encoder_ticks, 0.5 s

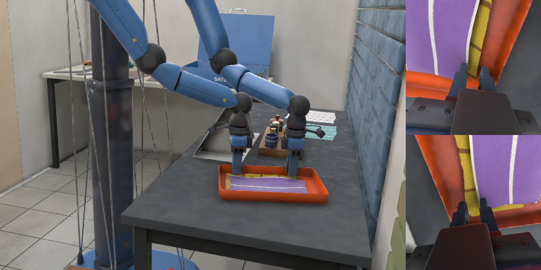R joints -49 28 43 0 -71 4, 403 156 40, 0 0 -100, 71 -70 1, 24. L joints 9 20 56 0 -76 -143, 534 288 40, 0 0 -100, -72 70 0, 24. Torso joints 837. Base. Camera 1295 -878 568, -68 67 -29, 69 72 4
1489,2367,2542,2044,1235,2091,24,2152,2278,2686,2048,1180,417,24,837,0,0,2048

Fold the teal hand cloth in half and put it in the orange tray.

1492,2355,2585,2044,1205,2089,24,2150,2271,2719,2048,1154,419,24,837,0,0,2048
